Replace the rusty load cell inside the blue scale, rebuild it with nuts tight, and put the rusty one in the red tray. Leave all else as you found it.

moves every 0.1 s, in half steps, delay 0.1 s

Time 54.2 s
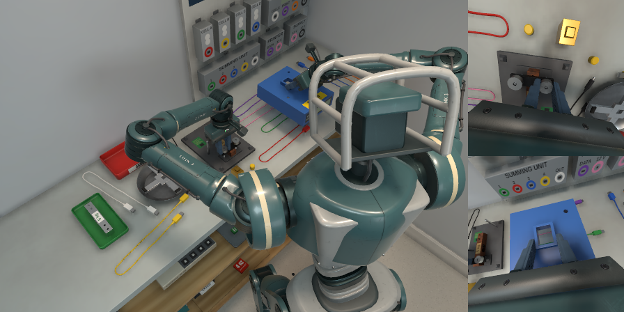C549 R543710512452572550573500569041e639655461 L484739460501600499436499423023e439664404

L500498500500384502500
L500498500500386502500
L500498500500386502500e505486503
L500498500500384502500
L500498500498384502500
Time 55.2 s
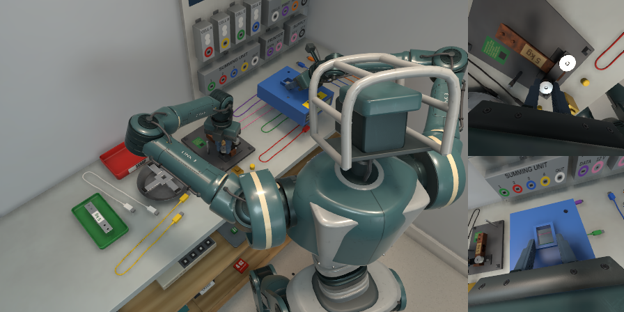C549 R543710512452572550573500569041e639654461 L484739460501600499598499482023e441659404

L500498502500386500500
L500498502500386502500e500506502
L500498502498388502500
L500498502500386500500
L500498502500386500500
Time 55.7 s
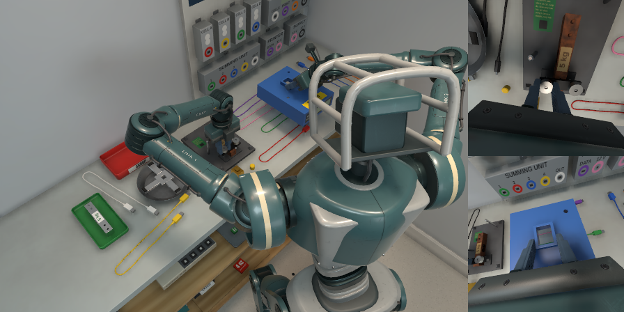C549 R543710512452572550573500569041e639654461 L484739460501600499574500568023e441659404

L500498500500384502500
L500498502500384502500e500504502
L500498502500384500500
L500498500500386500500
L500498500498412502500
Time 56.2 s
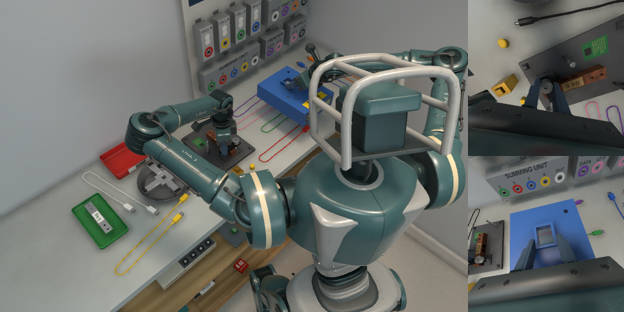C549 R543710512452572550573500569041e639654461 L484739460501600499469501595023e441658404

L502498500498454500500
L502498500500488500500
hold
hold
L500498500500500500512
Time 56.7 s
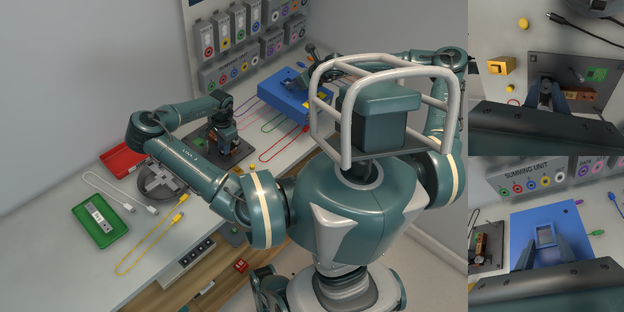C549 R543710512452572550573500569041e639654461 L484739460500600499441501581023e442658404

hold
hold
L500500500
L500500500500526500500
L500500500500570500500e500502500
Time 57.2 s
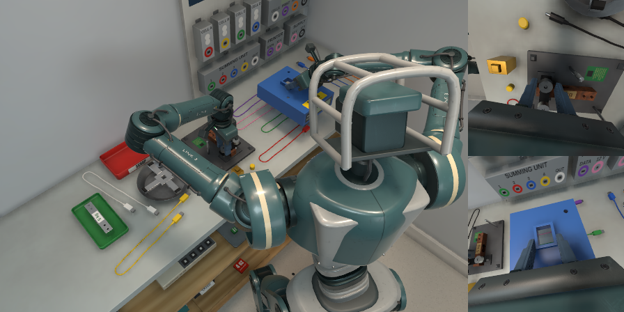C549 R543710512452572550573500569041e639654461 L484738461500600499447501585035e442658404

L500500498500602500500
L500500500500612500500
L500502500500614500500
L500502500500614498500e496510499
L500500498500616498500
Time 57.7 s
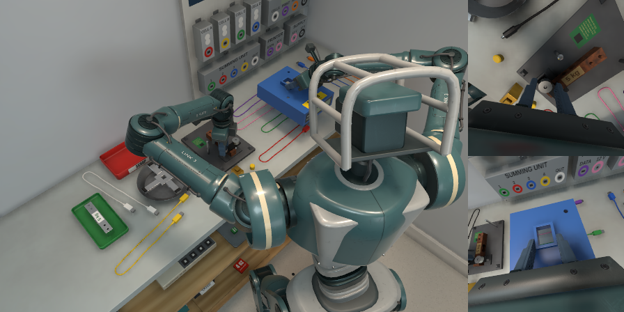C549 R543710512452572550573500569041e639654461 L484739461501600499541501591035e441660404

L500498498500614500500
L500500498500614500500
L500500500500614500500e498506500
L498500500500614500500
L500500500500614500500
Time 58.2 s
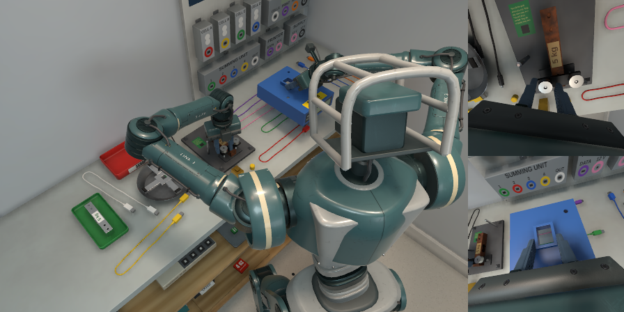C549 R543710512452572550573500569041e639655461 L484738460500600498599500511035e440663404

L500500500500614498500
L500500500500614498500e497504497
L498500500500612498500
L500500500500614500500
L500500500500614500500
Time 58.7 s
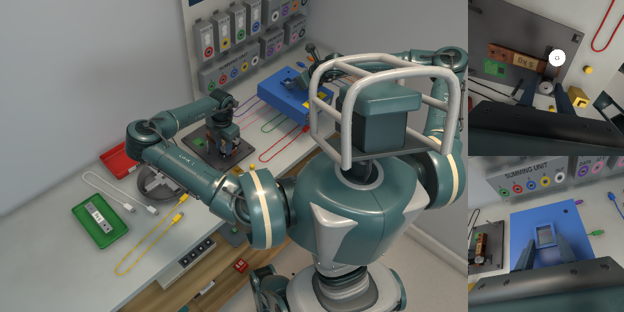C549 R543710512452572550573500569041e639654461 L484739461500600498568498426035e439664404

L500500500500614500500e500500500
L500500500500612498500
L500500500500614498500
L500500500500612498500
L500500500500616500500
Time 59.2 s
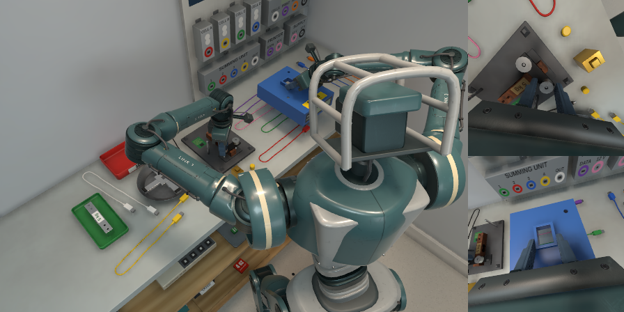C549 R543710512452572550573500569041e639654461 L484739461500600498462499408035e438667403

L500498500500614500500e500500500
L500500498500614500500
L500500498500614498500
L500500500500614498500
L500500500500614500500e500500500
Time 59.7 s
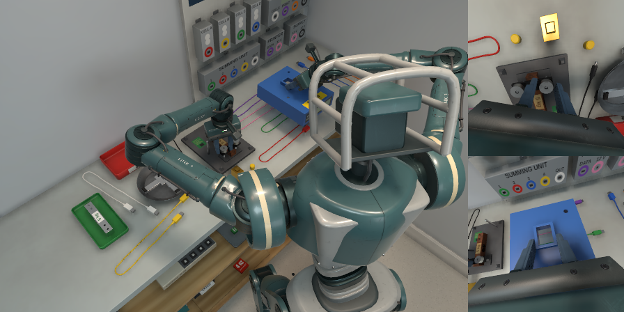C549 R543710512452572550573500569041e639654461 L484739460500600499403500476035e438668403

L500500500500614500500
L500500500500590500500
L500500500500544500500
hold
hold
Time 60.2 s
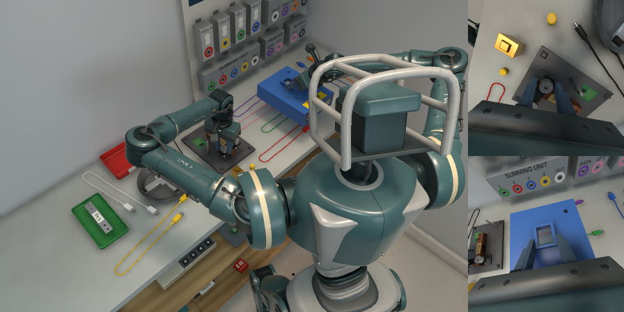C549 R543710512452572550573500569041e639655461 L484739461500600498411501546035e438669403

hold
L500500500500500500465
hold
hold
hold
hold
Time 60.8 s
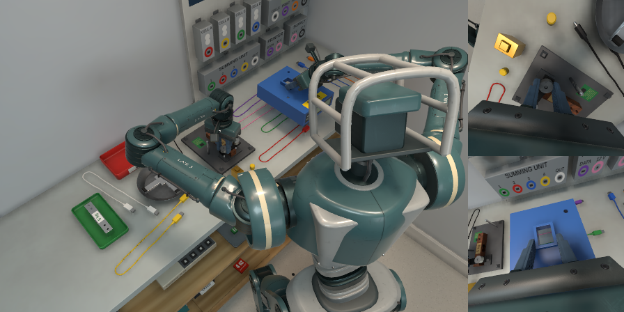C549 R543710512452572550573500569041e639655461 L484739461500600498411501546025e438669403

hold
L500500500500474500500
L500500500500430500500
L500500500502398500500e500490498
L500500500502388500500
L500500500500386500500
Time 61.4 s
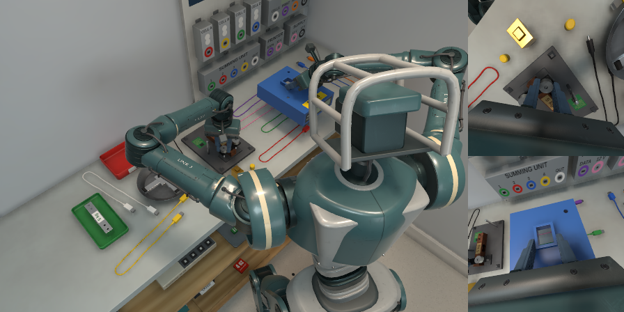C549 R543710512452572550573500569041e639655461 L484739461500600499400500506025e438668403

L500500500500386502500
L500500500500386502500e503490503
L502500500500384502500
L502500500500384502500
L502498500500386502500
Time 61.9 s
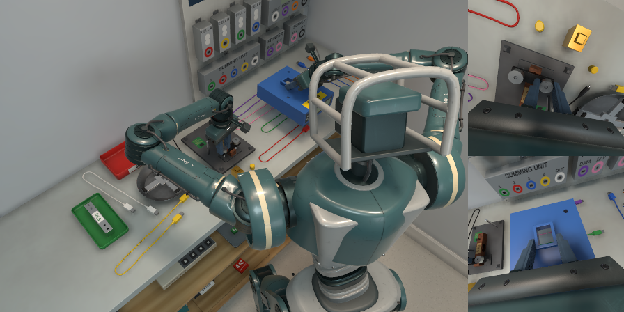C549 R543710512452572550573500569041e639654461 L484739461500600499444499417025e439667403

L502498500500386502500e503490503
L502498500500386500500
L502498500500388500500
L502498500500386500500e505488503
L502498500500386502500
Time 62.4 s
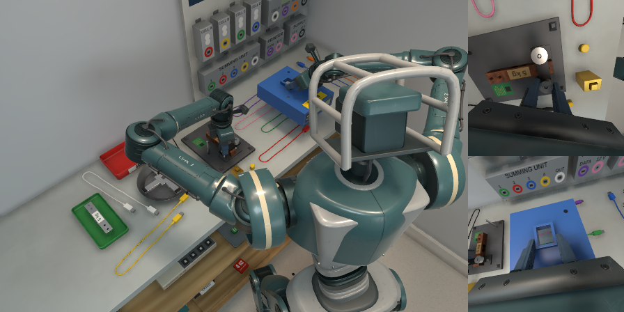C549 R543710512452572550573500569041e639654461 L484739460500600498552499415025e439665404

L502498502500386502500
L502498502500386500500
L502498502502386500500
L502498502502386500500e504488501
L502498502500386500500
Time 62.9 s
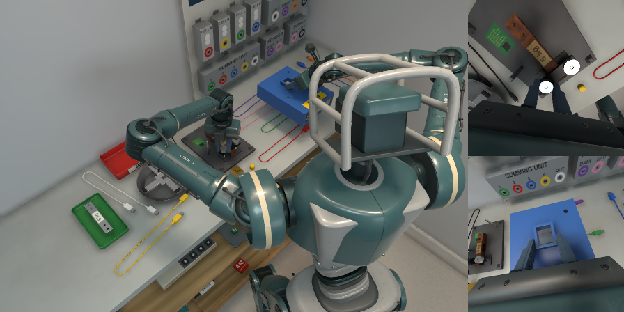C549 R543710512452572550573500569041e639654461 L484738460500600498600500491025e439664404

L502498502500386502500
L500498502500386502500
L500498502500388502500e504488501
L500498502500386502500
L500498502500386502500
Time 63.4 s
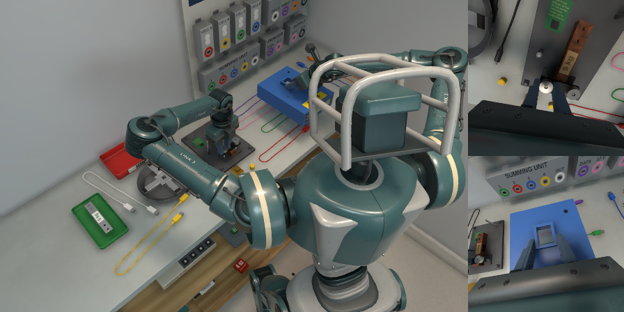C549 R543710512452572550573500569041e639654461 L484738460501600498558501581025e440661404

L500498502500388502500e507484504
L500498502499386504500
L500498502500384502500
L500498500500410502500
L500498500500456500500
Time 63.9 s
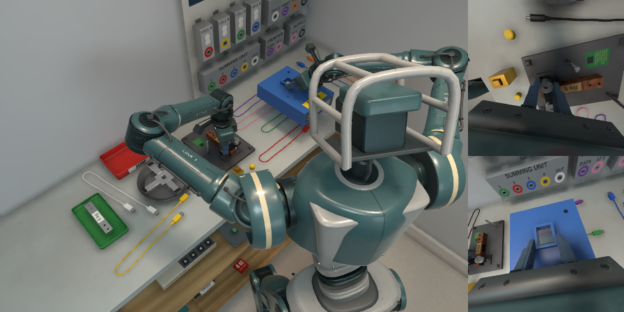C549 R543710512452572550573500569041e639654461 L484738460501600499460501592025e441658404

L500498500500488500500
hold
hold
hold
L500498500500500500510
hold
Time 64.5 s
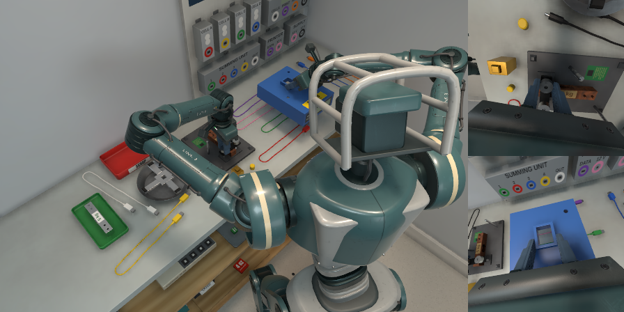C549 R543710512452572550573500569041e639654461 L484738460500600499443501582025e441658404

hold
hold
L500500500500508500500
L500500500500546500500
L500500500498588500500e498506500
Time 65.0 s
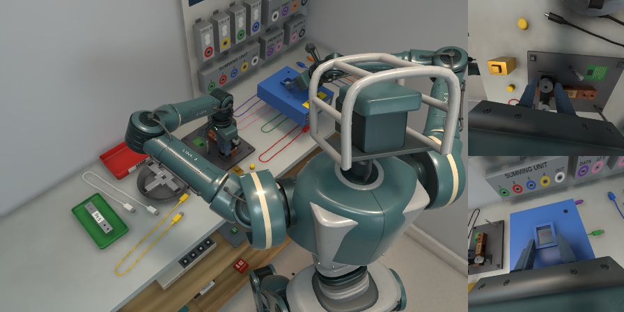C549 R543710512452572550573500569041e639654461 L484738461500600499447501585035e441658404

L500500498498608500500
L500500498500612500500
L500500500500614498500e496508499
L498502500500614498500
L500500500500612500500
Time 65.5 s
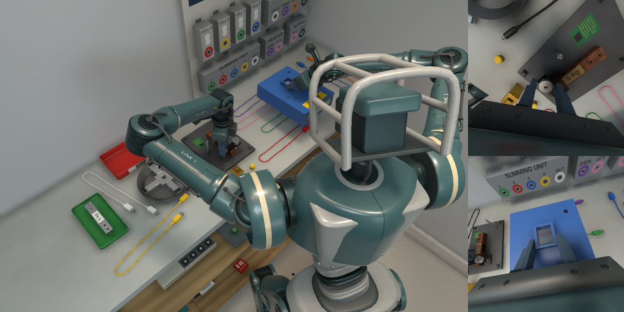C549 R543710512452572550573500569041e639654461 L484738461501600498542502591035e441660404

L500500498500614500500
L500500500500614498500e498506500
L500500500500614498500
L500500500500614500500
L500500498500614500500
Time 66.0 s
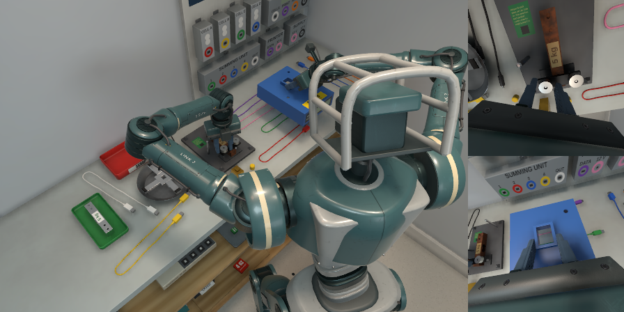C549 R543710512452572550573500569041e639654461 L484738461500600498598500520035e440662404

L500500500500614498500
L498500500500612498500e500502500
L498500500500612500500
L500498500500616500500
L500500500500614500500
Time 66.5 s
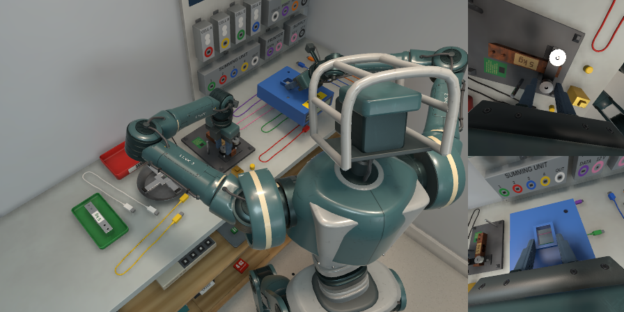C549 R543710512452572550573500569041e639654461 L484738461500600498568499426035e439664404

L500500500500614498500
L500500500500614498500e500502500
L500500500500614500500
L502500500500612500500
L500500498500614500500
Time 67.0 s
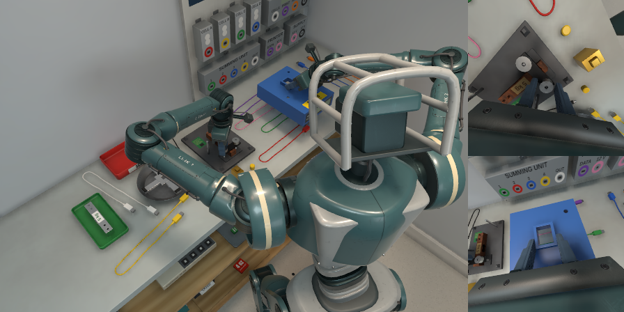C549 R543710512452572550573500569041e639654461 L484738461499600499461499408035e439667404

L500500500500614498500
L500500500500614498500e500502500
L500500500500616500500
L500498500500614500500
L500500498500614500500
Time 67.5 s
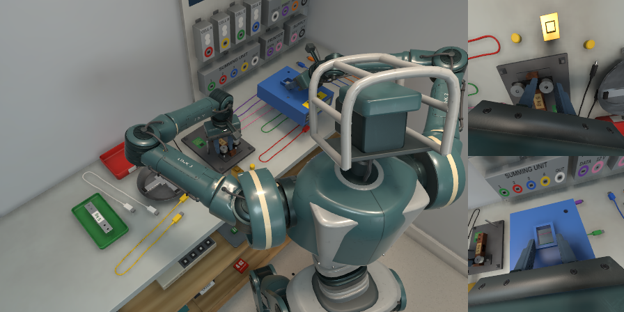C549 R543710512452572550573500569041e639654461 L484738461500600499401500487035e438668403

L500500500500606500500
L500500500500566500500e502500502
L500500500500526500500
hold
hold
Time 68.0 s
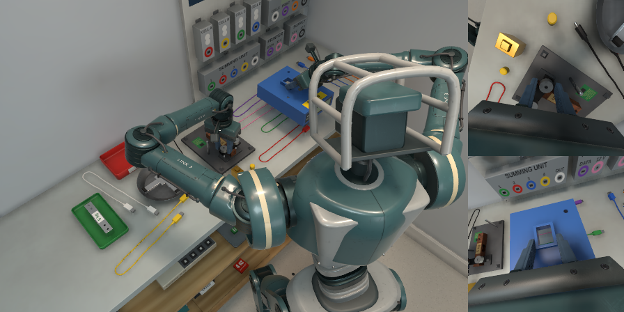C549 R543710512452572550573500569041e639654461 L484738461500600499411501546035e438669403

L500500500500498500465
hold
hold
hold
hold
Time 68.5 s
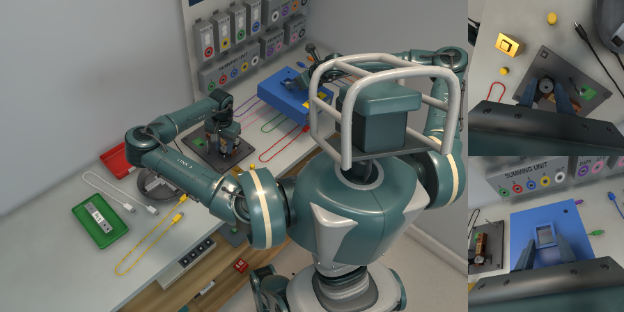C549 R543710512452572550573500569041e639654461 L484738461500600499411501546035e438669403

hold
hold
hold
L500500500500494500500
L500500500500456500500
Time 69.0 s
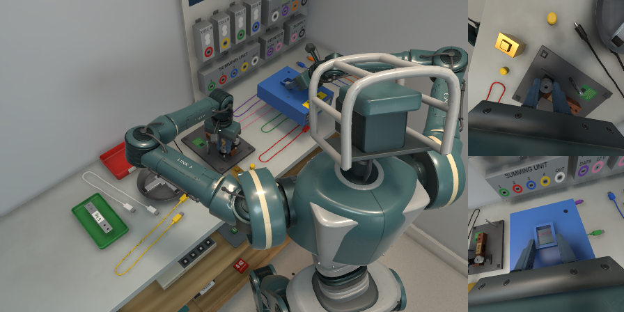C549 R543710512452572550573500569041e639654461 L484738461500600499411501545024e438669403

L500500500500412500500
L500500500500392500500e502492500
L500500498498386500500
L500500498498386500500
L502500498500386500500e502492500
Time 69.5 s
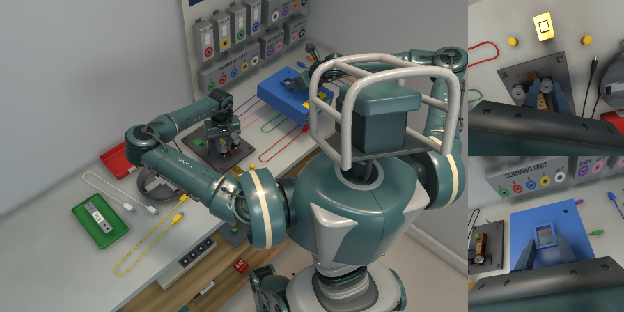C549 R543710512452572550573500569041e639654461 L484738461500600499406500465024e438668403

L502500500500388500500
L502500500500386500500
L502500500500386500500e502492500
L502500500500384500500
L502500500500386500500
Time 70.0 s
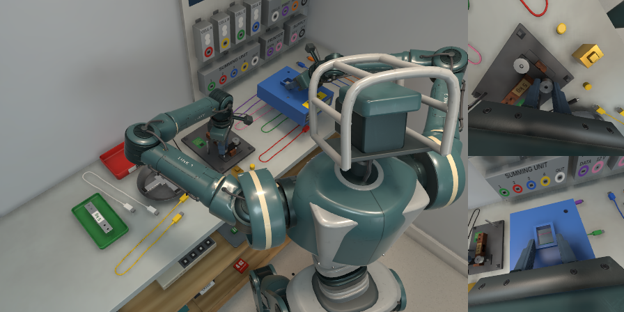C549 R543710512452572550573500569041e639654461 L484738460500600499493499400024e438666403

L502500500500386498500
L502500500500386498500e502492500
L502500502500386500500
L502500502500388500500
L502500502500388500500e505488503
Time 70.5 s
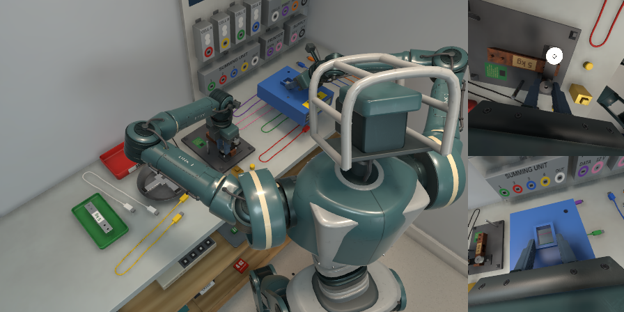C549 R543710512452572551573500569041e639654461 L484738460500600499582499443024e439665403

L502500502500386500500
L502498502500384500500
L502498502500386500500
L502498502500386500500e502492500
L502498502502386500500
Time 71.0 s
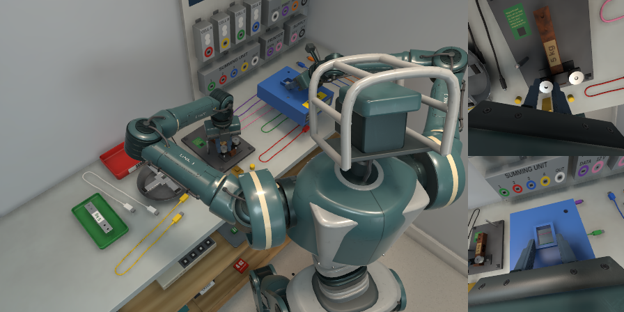C549 R543710512452572550573500569041e639654461 L484738460500600499595500532024e439663403

L500498502500386500500e507484504
L500498502500388500500
L500498502500388500500
L500498502500386502500
L500498502500386502500
